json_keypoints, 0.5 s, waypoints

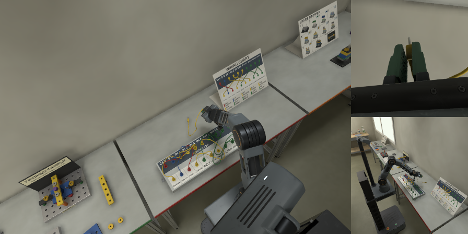R 600 -139 227, 79 -2 -61, -14 97 -21, 12. Base. Camera -36 319 1287, 55 -22 -81, -54 -83 -13
{"arm": {"points": [504.7, -137.1, 300.5, 602.2, -154.3, 230.8, 597.6, -123.7, 224.1]}, "base": [0.0, 0.0, 0.000]}

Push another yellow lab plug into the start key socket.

{"arm": {"points": [348.9, -109.4, 247.5, 419.7, -119.3, 150.6, 417.7, -99.4, 149.2]}}
